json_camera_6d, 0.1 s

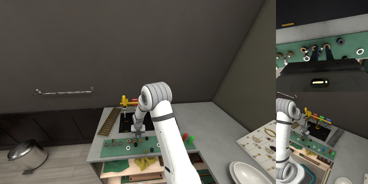R 1 379 794, 0 85 53, 100 -1 1, 22. Base. Camera 806, 0 -85 -53
{"arm": {"position": [0.001, 0.379, 0.794], "rotation": [-0.019, -0.530, 0.848, 1.000, -0.013, 0.014], "gripper": 0.022}, "base": [0.000, 0.000, 0.000]}

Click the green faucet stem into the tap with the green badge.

{"arm": {"position": [0.001, 0.394, 0.803], "rotation": [-0.019, -0.532, 0.847, 1.000, -0.012, 0.015], "gripper": 0.022}, "base": [0.000, 0.000, 0.000]}
